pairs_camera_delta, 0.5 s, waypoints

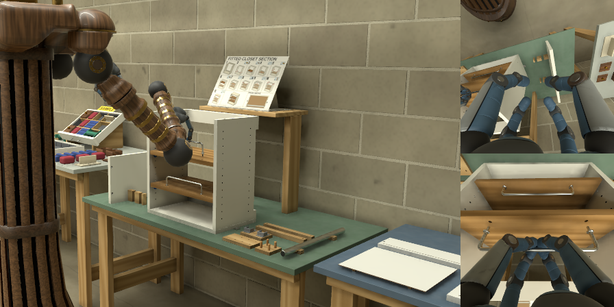R -208 -55 2417, 36 77 53, -10 -53 84, 3, tips 0 -12 177, 10 0 177, 1 11 176, -10 0 176. L -582 -277 2610, 15 95 27, -96 8 26, 50, tips 0 35 178, 35 0 179, 0 -35 178, -35 0 178. Base. Camera 726, 2 -99 -16

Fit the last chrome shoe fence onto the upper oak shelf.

R: position x=-1 y=+8 z=+3 rotation rx=-2.8 ry=-0.2 rz=+1.8 grip=-3 thumb thumb_x=+0 thumb_y=+4 thumb_z=-3 index index_x=-7 index_y=+0 index_z=-4 middle middle_x=-1 middle_y=-6 middle_z=-4 ring ring_x=+7 ring_y=+0 ring_z=-4 | L: position x=+0 y=+0 z=+0 rotation rx=-0.6 ry=+0.0 rz=-0.1 grip=+1 thumb thumb_x=+0 thumb_y=+0 thumb_z=+0 index index_x=+0 index_y=+0 index_z=+0 middle middle_x=+0 middle_y=+0 middle_z=+0 ring ring_x=+0 ring_y=+1 ring_z=+0 | base forward=+0 left=+0 turn_left=+0.0
